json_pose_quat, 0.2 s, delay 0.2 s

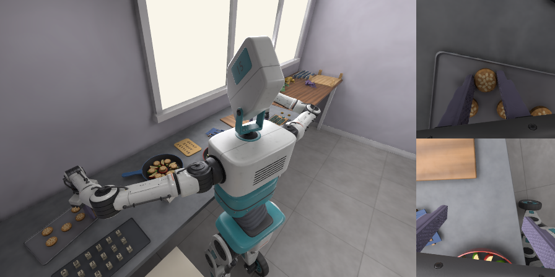R 389 -423 1038, 1 0 -100, -99 13 -1, 128. L 410 638 879, -1 0 -100, -74 67 1, 39. Base. Camera -372 480 1718, 69 -45 -57, -55 -84 0
{"right": {"position": [0.389, -0.423, 1.038], "rotation": [0.004, -0.660, 0.751, -0.002], "gripper": 0.128}, "left": {"position": [0.410, 0.638, 0.879], "rotation": [0.002, 0.404, -0.915, -0.003], "gripper": 0.039}, "base": [0.000, 0.000, 0.000]}

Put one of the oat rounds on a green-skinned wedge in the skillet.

{"left": {"position": [0.410, 0.638, 0.914], "gripper": 0.035}}
